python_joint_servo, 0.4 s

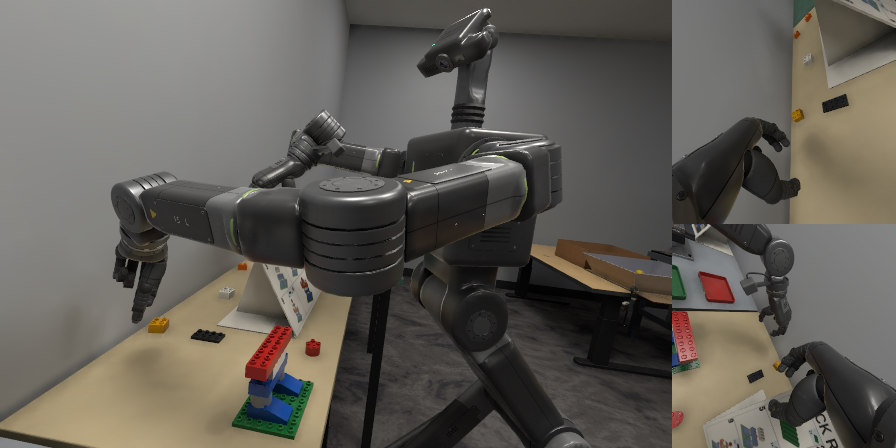R joints 98 27 -84 125 62 -91 75, 395 -17 268, 4 -9 -100, 94 35 0, 42, tips 15 18 124, 24 75 125, 6 75 125, -10 41 66, -21 39 59. L joints 77 33 -80 73 94 -53 -46, 593 110 127, 20 5 -98, -24 97 0, 49, tips 15 -14 124, 24 -78 125, 6 -79 125, -10 -40 66, -22 -39 59. Torso joints 305. Base. Camera 362 688 390, -15 -98 -16, -99 13 10
right.servo_j([1.703, 0.465, -1.459, 2.177, 1.078, -1.586, 1.304])
right.gripper.move(0.042)
right.move_thumb(0.015, 0.018, 0.124)
right.move_index(0.024, 0.075, 0.125)
right.move_middle(0.006, 0.075, 0.125)
right.move_ring(-0.010, 0.041, 0.066)
right.move_little(-0.021, 0.039, 0.059)
left.servo_j([1.344, 0.569, -1.391, 1.281, 1.635, -0.927, -0.802])
left.gripper.move(0.049)
left.move_thumb(0.015, -0.014, 0.124)
left.move_index(0.024, -0.078, 0.125)
left.move_middle(0.006, -0.079, 0.125)
left.move_ring(-0.010, -0.040, 0.066)
left.move_little(-0.022, -0.039, 0.059)
torso.move(0.305)
base.move(0.000, 0.000, 0.000)

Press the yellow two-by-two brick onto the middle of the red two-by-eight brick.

right.servo_j([1.684, 0.924, -1.307, 2.169, 1.342, -1.333, 0.540])
left.servo_j([1.263, 0.271, -1.422, 1.043, 1.550, -0.783, -0.971])
left.move_ring(-0.010, -0.040, 0.065)
left.move_little(-0.021, -0.039, 0.059)
